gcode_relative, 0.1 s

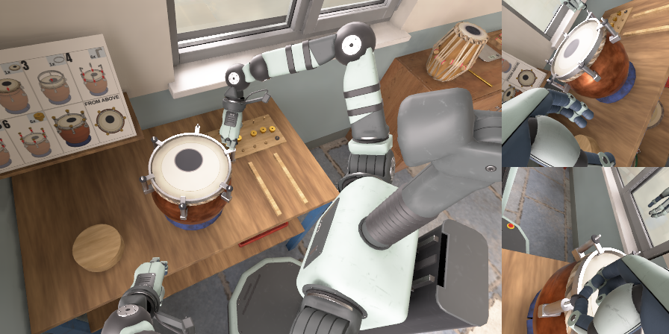R 440 -198 293, -4 -11 -99, -22 97 -9, 0, tips 15 32 89, 16 44 91, 5 37 54, -8 35 49. L 397 242 322, -3 -1 -100, -51 86 0, 43, tips 13 -12 105, 20 -67 105, 5 -67 105, -8 -34 55. Base. Camera 246 316 1012, 13 -54 -83, -90 -42 13

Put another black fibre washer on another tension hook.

T1 G91 G1 X1.7 Y2.5 Z-0.3 A-0.2 B-0.3 C-0.5 S0.0
T2 G91 G1 X0.0 Y0.0 Z0.0 A0.0 B0.0 C0.0 S43.1
